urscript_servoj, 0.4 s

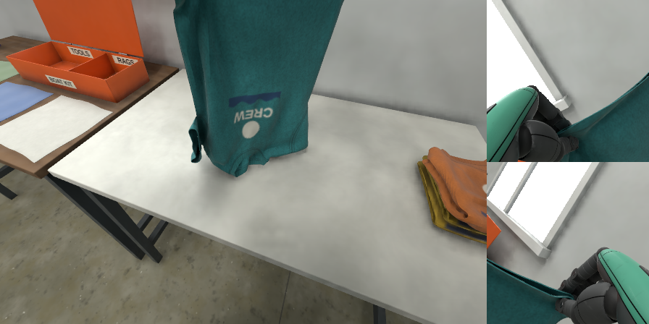R joints 85 64 -40 107 75 -49 21, 612 -213 390, 56 36 -74, 70 27 66, 0, tips 16 39 125, 22 53 126, 4 48 126, -13 47 121, -27 49 110. L joints 108 43 -62 123 44 -75 68, 538 28 390, 59 -27 -76, -75 15 -64, 0, tips 14 -41 125, 17 -53 126, 3 -49 126, -13 -47 122, -28 -49 109. Torso joints 181. Base. Head -4 36. Camera 175 -6 423, 67 -6 -74, -7 -100 1
servoj([1.4850, 1.1154, -0.6952, 1.8636, 1.3172, -0.8493, 0.3603]) # right
rq_move(255) # right
set_thumb([0.016, 0.039, 0.125]) # right
set_index([0.022, 0.053, 0.126]) # right
set_middle([0.004, 0.048, 0.126]) # right
set_ring([-0.013, 0.047, 0.121]) # right
set_little([-0.027, 0.049, 0.110]) # right
servoj([1.8767, 0.7590, -1.0896, 2.1487, 0.7600, -1.3099, 1.1827]) # left
rq_move(255) # left
set_thumb([0.014, -0.041, 0.125]) # left
set_index([0.017, -0.053, 0.126]) # left
set_middle([0.003, -0.049, 0.126]) # left
set_ring([-0.013, -0.047, 0.122]) # left
set_little([-0.028, -0.049, 0.109]) # left
set_torso([0.181])
set_base([0.000, 0.000, 0.0000])
set_head([-0.0684, 0.6301])

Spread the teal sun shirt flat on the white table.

servoj([1.4561, 1.0129, -0.7548, 1.7633, 1.2343, -0.8017, 0.3359]) # right
set_thumb([0.017, 0.064, 0.114]) # right
set_index([0.020, 0.037, 0.120]) # right
set_middle([0.005, 0.043, 0.122]) # right
servoj([1.8216, 0.7598, -1.1625, 2.0747, 0.6802, -1.2530, 1.1979]) # left
set_thumb([0.018, -0.066, 0.114]) # left
set_index([0.019, -0.036, 0.120]) # left
set_middle([0.004, -0.041, 0.122]) # left
set_little([-0.028, -0.050, 0.109]) # left
